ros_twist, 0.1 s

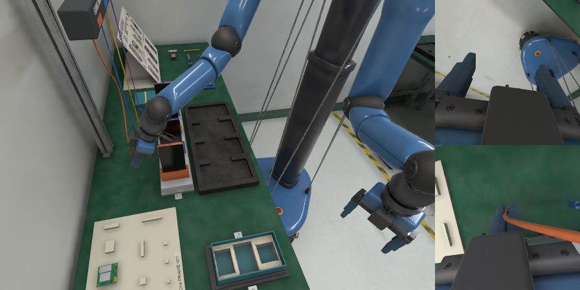R 687 -119 91, 45 -16 -88, -42 -91 -5, 5. L 345 460 182, 0 0 -100, 0 -100 0, 94. Base. Camera 778 426 713, -42 -53 -73, -80 60 3

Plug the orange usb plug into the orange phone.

right_twist: {linear: {x: -0.018, y: 0.022, z: 0.201}, angular: {x: -0.01, y: 0.03, z: 0.00}}
right_gripper: {position: 0.000}
left_twist: {linear: {x: 0.000, y: 0.000, z: 0.000}, angular: {x: 0.00, y: 0.00, z: 0.00}}
left_gripper: {position: 0.094}
cmd_vel: {linear: {x: 0.000, y: 0.000}, angular: {z: 0.00}}
